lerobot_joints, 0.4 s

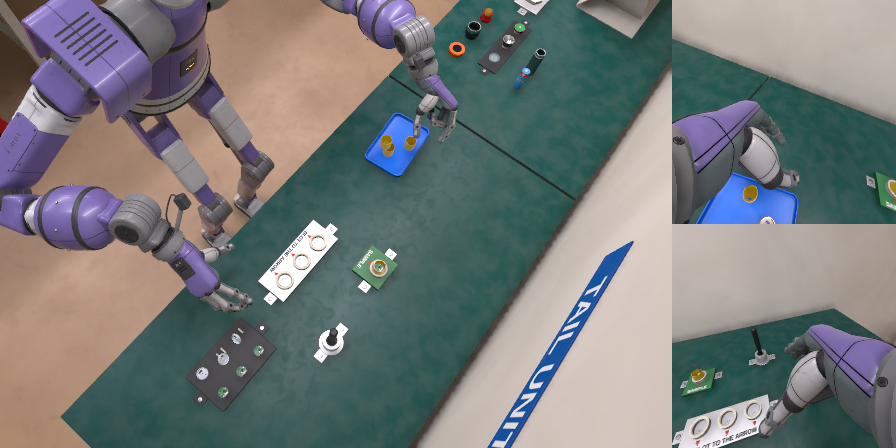R joints 0 60 16 136 39 -57 82, 434 -276 173, 32 52 -79, 85 -52 0, 96, tips 15 -12 123, 21 106 124, 4 106 125, -13 107 122. L joints 38 46 -8 112 45 -70 76, 537 255 145, 22 -63 -75, -80 -56 23, 28, tips 15 -17 124, 15 -76 125, 7 -44 74, -10 -40 66. Torso joints 452. Base. Camera 722 -396 1128, -20 32 -93, 78 63 5
{"right_j1.pos": 0.0, "right_j2.pos": 59.5, "right_j3.pos": 15.7, "right_j4.pos": 136.5, "right_j5.pos": 39.5, "right_j6.pos": -56.7, "right_j7.pos": 82.0, "right_grip.pos": 100, "right_thumb_x.pos": 15.0, "right_thumb_y.pos": -12.1, "right_thumb_z.pos": 123.1, "right_index_x.pos": 21.1, "right_index_y.pos": 105.7, "right_index_z.pos": 124.2, "right_middle_x.pos": 4.0, "right_middle_y.pos": 106.4, "right_middle_z.pos": 125.3, "right_ring_x.pos": -12.5, "right_ring_y.pos": 106.7, "right_ring_z.pos": 121.6, "left_j1.pos": 38.1, "left_j2.pos": 45.7, "left_j3.pos": -8.5, "left_j4.pos": 111.7, "left_j5.pos": 45.1, "left_j6.pos": -70.3, "left_j7.pos": 75.6, "left_grip.pos": 29, "left_thumb_x.pos": 15.0, "left_thumb_y.pos": -17.1, "left_thumb_z.pos": 124.5, "left_index_x.pos": 14.8, "left_index_y.pos": -76.3, "left_index_z.pos": 125.3, "left_middle_x.pos": 6.6, "left_middle_y.pos": -43.8, "left_middle_z.pos": 74.3, "left_ring_x.pos": -9.6, "left_ring_y.pos": -40.5, "left_ring_z.pos": 66.2, "t1.pos": 452.1, "forward.pos": 0.0, "left.pos": 0.0, "turn_left.pos": 0.0}

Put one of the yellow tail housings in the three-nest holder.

{"right_j1.pos": -0.2, "right_j2.pos": 59.5, "right_j3.pos": 15.8, "right_j4.pos": 136.5, "right_j5.pos": 39.5, "right_j6.pos": -56.7, "right_j7.pos": 82.0, "right_grip.pos": 100, "right_thumb_x.pos": 14.9, "right_thumb_y.pos": -12.0, "right_thumb_z.pos": 123.1, "right_index_x.pos": 21.1, "right_index_y.pos": 105.6, "right_index_z.pos": 124.3, "right_middle_x.pos": 3.9, "right_middle_y.pos": 106.3, "right_middle_z.pos": 125.3, "right_ring_x.pos": -12.6, "right_ring_y.pos": 106.7, "right_ring_z.pos": 121.6, "left_j1.pos": 27.6, "left_j2.pos": 43.2, "left_j3.pos": -5.4, "left_j4.pos": 120.5, "left_j5.pos": 32.3, "left_j6.pos": -67.6, "left_j7.pos": 85.0, "left_grip.pos": 29, "left_thumb_x.pos": 15.1, "left_thumb_y.pos": -17.7, "left_thumb_z.pos": 124.4, "left_index_x.pos": 14.6, "left_index_y.pos": -76.4, "left_index_z.pos": 125.2, "left_middle_x.pos": 6.6, "left_middle_y.pos": -43.8, "left_middle_z.pos": 74.3, "left_ring_x.pos": -9.6, "left_ring_y.pos": -40.5, "left_ring_z.pos": 66.3, "t1.pos": 452.1, "forward.pos": -0.1, "left.pos": -0.1, "turn_left.pos": 0.0}
